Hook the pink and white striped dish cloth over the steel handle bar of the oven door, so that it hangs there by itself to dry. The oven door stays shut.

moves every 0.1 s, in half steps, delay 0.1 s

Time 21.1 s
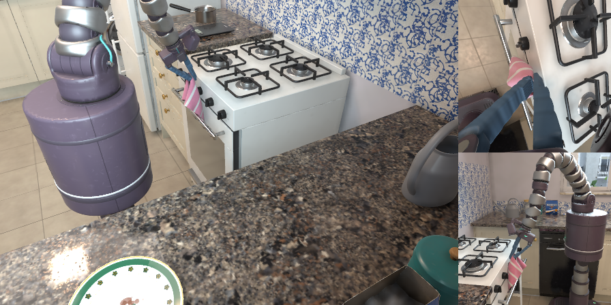C538 R453668594530589534584458535002e423542553

R471550499497498498500
R483552500497498498500
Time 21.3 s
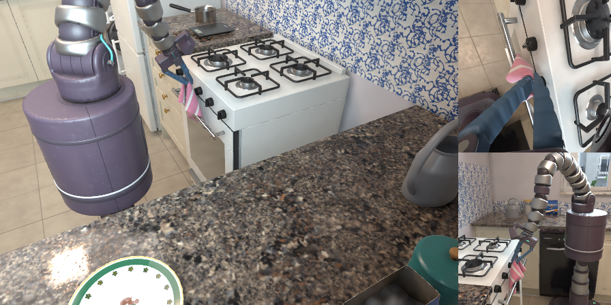C538 R449674594531589533583458536002e419547556

R491554499498500499500
R497556498498500499500
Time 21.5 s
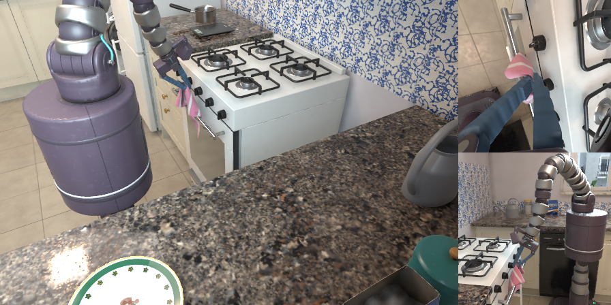C538 R448681594532590531583458537002e418554559

R496552495498500499500
R485546487497498498500
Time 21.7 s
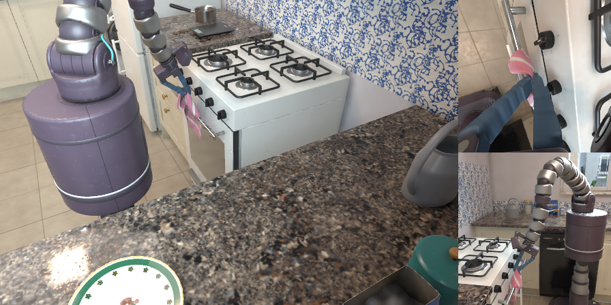C538 R447687594532590530583458537002e417560561

R475534480498498496500
R466526472498500496500
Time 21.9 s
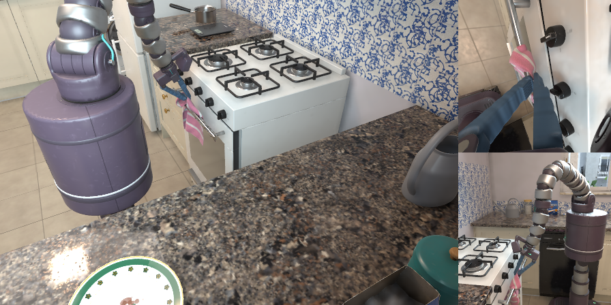C538 R446692593533590529582458538002e415563562

R460526466495500496500
R465530470
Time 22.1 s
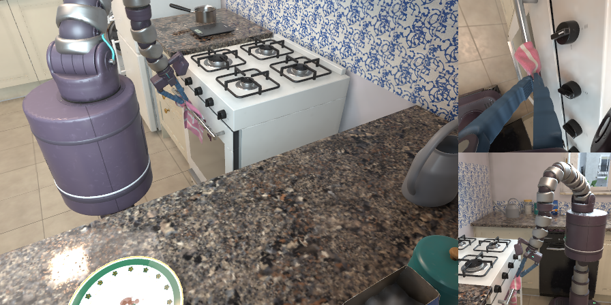C538 R441695590534590528582457539002e410566562

R470536476497500498500
R475538480497500498500
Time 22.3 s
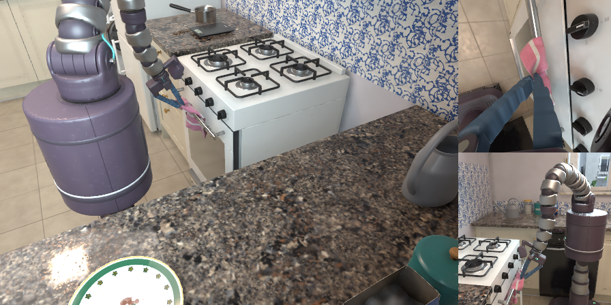C538 R439698587534590527581457539002e409568562

R480534483497500498500
R486526485
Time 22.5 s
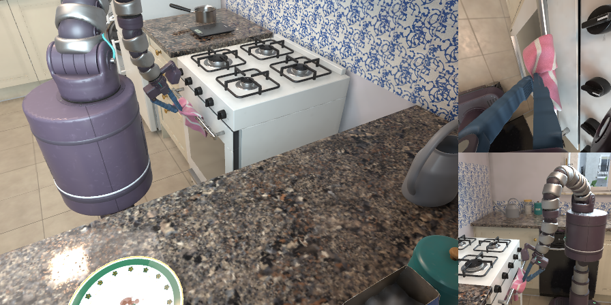C538 R435704585536590525581457540002e403575563

R489516487
R493506492
